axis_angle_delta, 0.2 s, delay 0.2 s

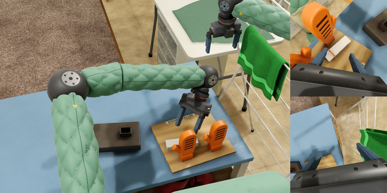R 852 -371 219, 0 0 -100, 0 -100 0, 110. L 590 -134 82, -39 45 -81, 86 48 -15, 70. Camera -79 183 1010, 68 -16 -72, -25 -97 -2

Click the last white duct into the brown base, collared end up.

right position: 0.0 0.0 0.0; rotation: 0.63 0.76 0.17 0.1
left position: -2.1 0.1 -3.3
